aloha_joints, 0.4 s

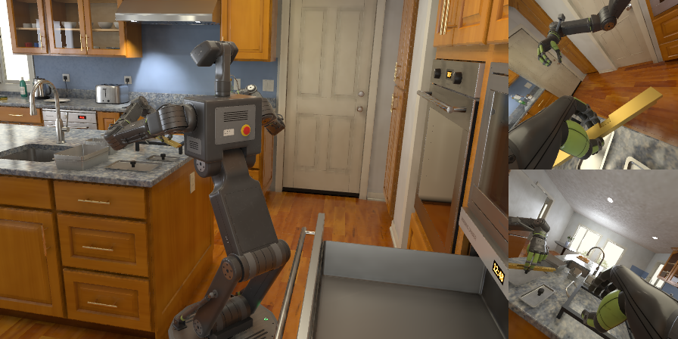R joints 52 51 -12 72 109 -78 -41, 560 -337 1172, 24 55 -80, 57 58 58, 34, tips 15 22 124, 21 71 126, 4 72 125, -12 72 121, -27 74 109. L joints 68 22 -53 83 91 -76 -40, 512 -2 1049, 5 -14 -99, 1 99 -14, 20, tips 15 -27 125, 23 -62 125, 6 -62 125, -10 -42 56, -22 -42 51. Torso joints 470. Base. Camera -1393 1014 1487, 74 -62 -27, -64 -77 2
[1.180, 0.382, -0.934, 1.445, 1.585, -1.332, -0.703, 0.21, 0.015, -0.027, 0.125, 0.023, -0.062, 0.125, 0.006, -0.062, 0.125, -0.010, -0.042, 0.056, -0.022, -0.042, 0.051, 0.916, 0.896, -0.204, 1.263, 1.904, -1.363, -0.707, 0.36, 0.015, 0.022, 0.124, 0.021, 0.071, 0.126, 0.004, 0.072, 0.125, -0.012, 0.072, 0.121, -0.027, 0.074, 0.109, 0.470, 0.000, 0.000, 0.000]

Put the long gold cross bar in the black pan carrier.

[1.181, 0.381, -0.934, 1.443, 1.585, -1.333, -0.703, 0.05, 0.016, -0.038, 0.122, 0.023, -0.057, 0.124, 0.006, -0.057, 0.123, -0.011, -0.041, 0.057, -0.022, -0.042, 0.051, 0.917, 0.895, -0.204, 1.261, 1.905, -1.364, -0.709, 0.36, 0.015, 0.022, 0.124, 0.021, 0.071, 0.126, 0.005, 0.072, 0.125, -0.012, 0.072, 0.121, -0.027, 0.074, 0.109, 0.470, 0.045, -0.095, 0.095]
